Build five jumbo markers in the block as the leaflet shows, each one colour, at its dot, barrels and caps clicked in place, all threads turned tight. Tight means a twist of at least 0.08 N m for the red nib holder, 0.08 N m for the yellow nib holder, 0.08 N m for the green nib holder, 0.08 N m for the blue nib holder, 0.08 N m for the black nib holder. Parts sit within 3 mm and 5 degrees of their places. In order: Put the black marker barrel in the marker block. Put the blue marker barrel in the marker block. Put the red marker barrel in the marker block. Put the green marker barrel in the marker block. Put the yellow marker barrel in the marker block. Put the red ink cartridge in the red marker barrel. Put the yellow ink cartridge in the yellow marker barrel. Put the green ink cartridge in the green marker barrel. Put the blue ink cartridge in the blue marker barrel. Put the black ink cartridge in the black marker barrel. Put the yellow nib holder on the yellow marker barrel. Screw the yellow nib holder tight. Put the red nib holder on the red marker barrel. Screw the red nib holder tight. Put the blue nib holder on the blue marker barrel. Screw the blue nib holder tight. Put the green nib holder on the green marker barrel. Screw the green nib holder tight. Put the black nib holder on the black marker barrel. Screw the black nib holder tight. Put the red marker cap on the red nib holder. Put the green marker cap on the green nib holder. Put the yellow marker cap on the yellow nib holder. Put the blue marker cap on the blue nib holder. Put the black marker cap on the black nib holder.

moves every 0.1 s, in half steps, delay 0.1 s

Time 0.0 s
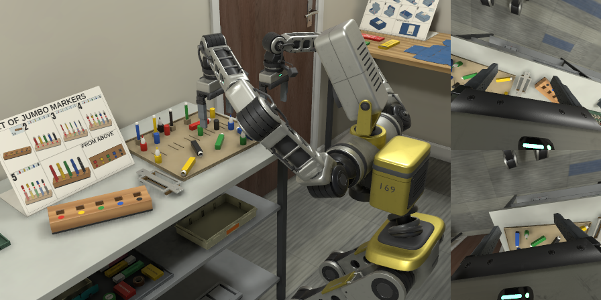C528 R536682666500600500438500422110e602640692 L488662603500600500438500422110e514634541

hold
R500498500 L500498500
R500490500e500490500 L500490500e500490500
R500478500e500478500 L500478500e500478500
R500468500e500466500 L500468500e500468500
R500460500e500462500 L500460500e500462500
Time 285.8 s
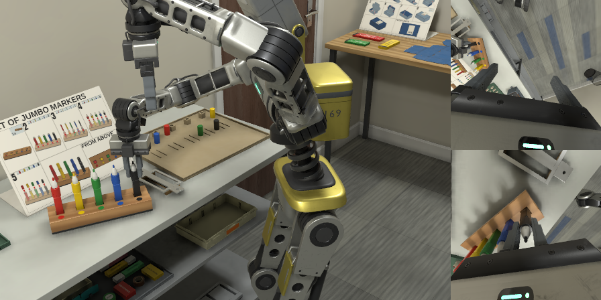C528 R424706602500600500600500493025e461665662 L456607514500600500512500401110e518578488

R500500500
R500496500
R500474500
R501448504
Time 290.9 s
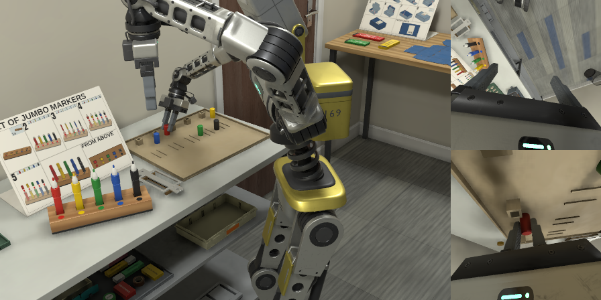C528 R436727723468585458579500438021e508644715 L456607514500600500512500401110e518578488

R492414483
R484406467
R475410448
R467422432
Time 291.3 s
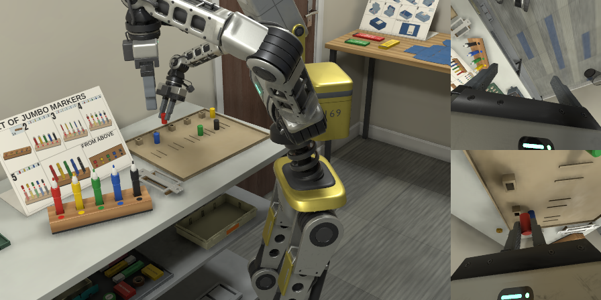C528 R435711720468585459578500438021e513635717 L456607514500600500512500401110e518578488

R462434419
R459442413
R455452408498502500500
R455460406
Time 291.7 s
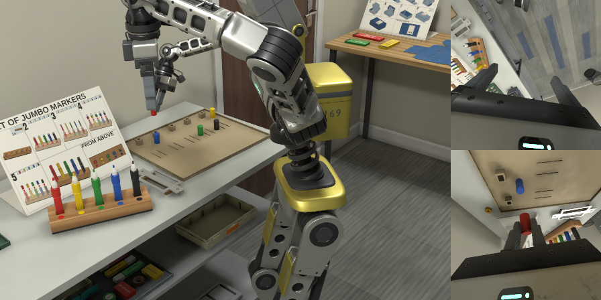C528 R427696703468585459579500438021e514632717 L456607514500600500512500401110e518578488

R454464404
R454468402
R454474400
R452478401e439526478
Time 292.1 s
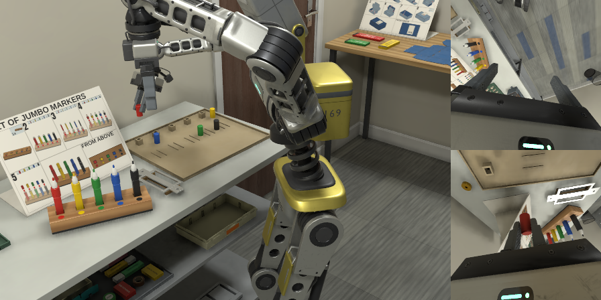C528 R417688683467585459578499437021e507638715 L456607514500600500512500401110e518578488

R452478401e433524471
R452480401500500502500
R454486400
R454486400500502500500
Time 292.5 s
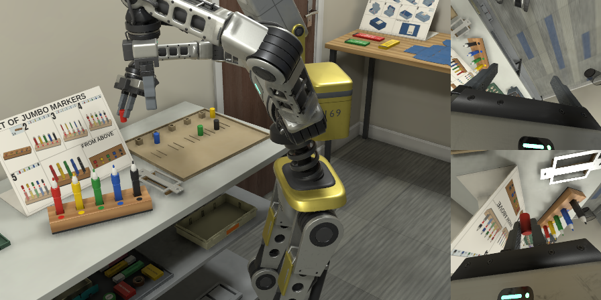C528 R407684661467585459578500437021e492644709 L456607514500600500512500401110e518578488

R453486398
R453488398
R452490401
R452492401
